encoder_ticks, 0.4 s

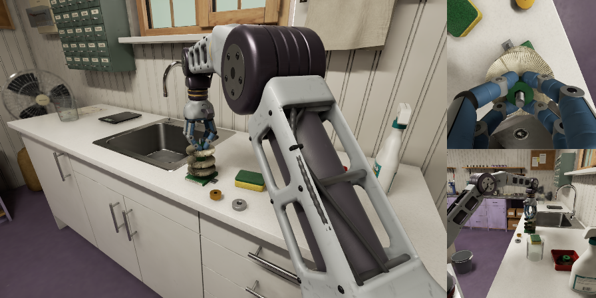R joints -6 40 57 1 83 -98, 987 77 127, 0 1 -100, -25 97 1, 3, tips 19 -11 145, 18 8 146, -18 5 145, -18 -9 145. Torso joints 311. Base. Head -14 24. Camera 331 167 407, 88 -23 -41, -25 -97 0
1976,2499,2697,2054,2994,928,3,19,-11,145,18,8,146,-18,5,145,-18,-9,145,311,0,0,2048,1883,2324

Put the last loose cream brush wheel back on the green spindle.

1977,2499,2714,2054,2975,927,0,18,-3,142,18,-4,140,-18,-7,139,-18,3,140,311,0,0,2048,1885,2324
